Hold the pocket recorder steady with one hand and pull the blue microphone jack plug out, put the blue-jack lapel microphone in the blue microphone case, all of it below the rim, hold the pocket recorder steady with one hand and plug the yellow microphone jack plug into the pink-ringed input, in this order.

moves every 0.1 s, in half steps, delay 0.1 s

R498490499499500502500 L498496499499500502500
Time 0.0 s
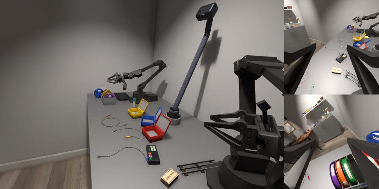C516 R432555523412522458468539587066 L542537319421518558559504580066

R506488485502494501500 L492504507499506497500
R516486463506486501500 L479516516502514489497
R534480429512472503500 L466528527504522481500
R549472394517458503500 L456536532504530472494
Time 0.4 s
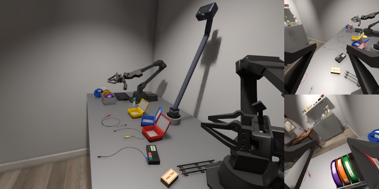C516 R435555519415524454464536586066 L539539321425521563564500577063

R551470391515458502500 L461532528502528476500
R542472416511466502500 L470522520499522481500
R527476444506478501500 L481510510497512489500
R516480461504486500500 L486504504497508494500
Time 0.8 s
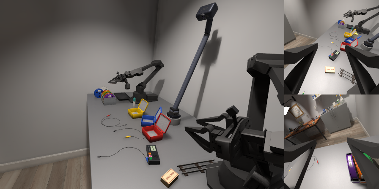C516 R442553505426529440447530580066 L534544326437528573573490567059

R513480466504488500500 L487502502499506495500
R513482466504488500500 L488502500499506495500
R514482464504486500500 L487502502499508495500
R514484464504486500500 L487502502498508496500
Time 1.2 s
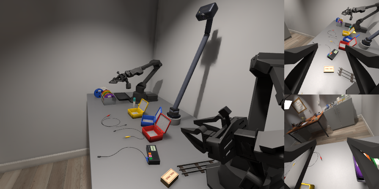C516 R445553500430532436443528577066 L533545327441530575575487564059

R510484467503488502500 L489502503498508496500
R507484476 L489502503499506495500
R502484485499494502500 L489502503499506495500
R499484490 L490500501498504496500
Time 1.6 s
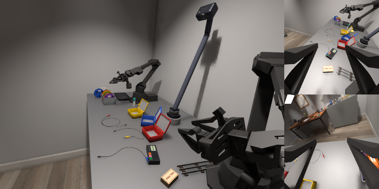C516 R447552496433534434439526575066 L532546328446532577578484561059

hold
hold
hold
R501490487504498500500 L483506506497508494496
R506496478512496495500 L470518515496518486491
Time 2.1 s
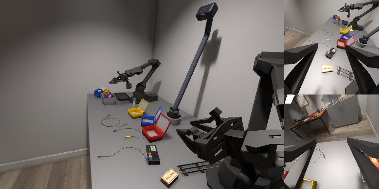C516 R447552496434534434439526575066 L531547328447533578578484560059

R521494455519490495500 L459530527494528478500
R537486431521482496500 L454536531492534474495
R555476400523472497500 L452538532488536472500
R573470376525464496500 L453536530485536473496
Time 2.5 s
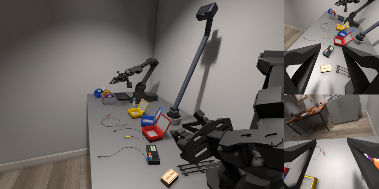C516 R450553489439544434435520573066 L526552333464540584584474548045

R588476359532460497500 L454534529484536472500
R600486354534460497500 L455534530483536474496
R605500353537462496500 L456534528480536475500
R608508357539464497500 L457532526479538476497
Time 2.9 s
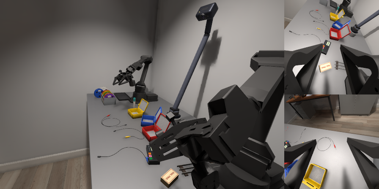C516 R464552467455558432420508560066 L519559338489551585587463533037

R607512358540466498500 L456530525478538478500
R610514358538468499500 L457528526478538478496
R611516359536470498500 L458528529475538479500
R612516357532470497500 L460526530473538480496
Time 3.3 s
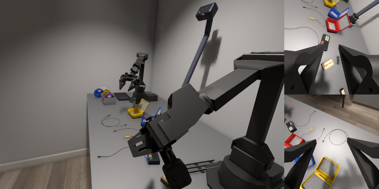C516 R481556445468574440410496544066 L513565343514560579586454520030

R610514356523468497500 L460526530472538481500
R609514355513466494500 L459526532472538484496
R604520355503466490500 L459528532470538488500
R600528354497468489500 L459532534469538489495
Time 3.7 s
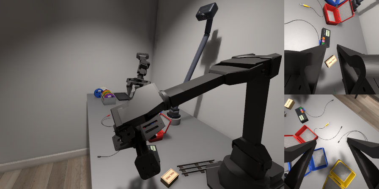C516 R498561423480582447403493525066 L507570348536568563583446510022

R591538354494470490500 L463538536468536491500
R581548355493474492500 L467544537467536493497
R566560361491478492500 L475548536468536495500
R552570369491484492500 L483550534469534498500
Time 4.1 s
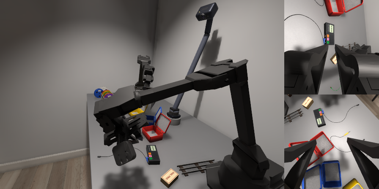C516 R512570400493583444400497509066 L502578353552575542581442504014

R535570384490490494500 L497548529475528499500
R524564398489494496500 L509546521481520501500
R516548419488498497500 L514540515486512504500
R515532435 L520536509
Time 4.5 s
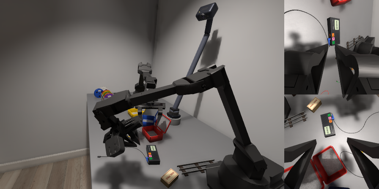C516 R517585383498582442400500503066 L502586358558578523581441499014

R513516450488500497500 L521530507
R510504462 L518522508499500502500
R509496473 L515514506
R508488477 L512506507
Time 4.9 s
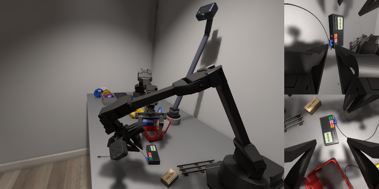C516 R518592376498580440400500503066 L506592359559578520580440499014

R507484483
R506480490494500499500 L501492505
hold
hold
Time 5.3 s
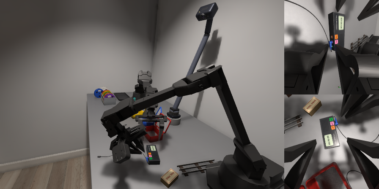C516 R518593374498580439400500503066 L507594359559578520580440500014

R506488490495496504500
R508500486496494511500
R510512483498492515500
R514514483498492515500
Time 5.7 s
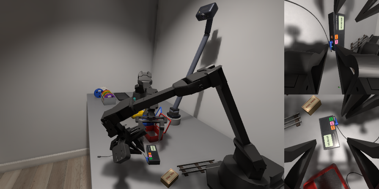C516 R518596373496580440400496501066 L507594359559578520580440500014

R514516487
R509516492 L496488502501500505497
R504508493 L496488500502494508500
R500504493495500501500 L497490498503488511500
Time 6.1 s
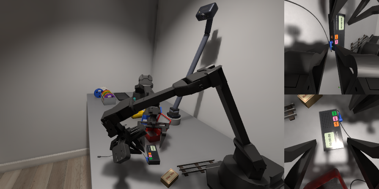C516 R520601373495580440400492498066 L507595360559578520580440500011

R499498495 L499494495502484513500
R499492495497500501460 L497494494501484514500
R500486496497500501460 L499496495
R500484496496500500460 L498496496
